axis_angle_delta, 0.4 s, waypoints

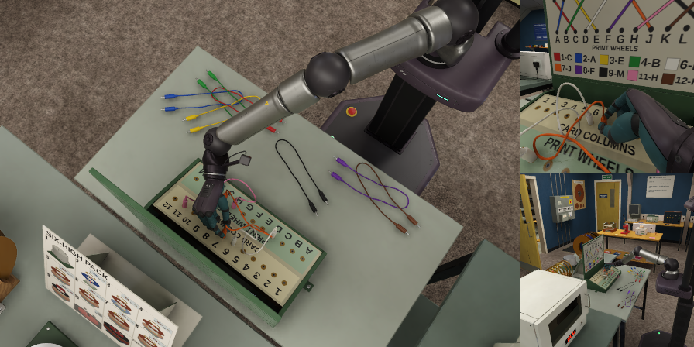R 759 -173 929, 34 64 -68, 90 0 45, 0, tips 18 36 124, 16 58 125, 7 45 62, -10 43 56, -22 41 51. Base. Camera 910 75 2192, -25 -20 -95, -60 80 -1

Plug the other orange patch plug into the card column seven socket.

position: 0.0 0.2 0.3; rotation: -0.03 1.00 -0.06 3.8; gripper: 0.0; thumb: -0.2 0.5 -0.2; index: 0.1 -0.6 -0.2; middle: 0.0 0.0 0.0; ring: 0.0 0.0 0.0; little: 0.1 0.0 0.0
base: 0.0 0.0 0.0
